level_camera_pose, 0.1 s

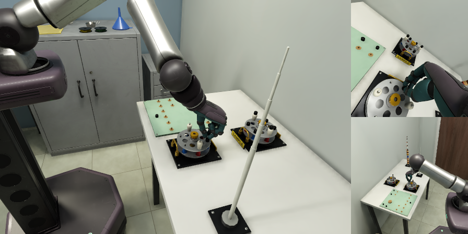R 117 413 507, 0 100 1, 98 0 20, 0, tips 15 39 124, 24 53 126, 6 53 125, -10 40 66, -21 39 60. Base. Camera 486, 2 57 82, 100 -4 0
R529603377500600501598500520000t500500500i500500500m500500500r500500500l500500500 B500500500

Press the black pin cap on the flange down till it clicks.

R529604377t500503500i499498500m500498500
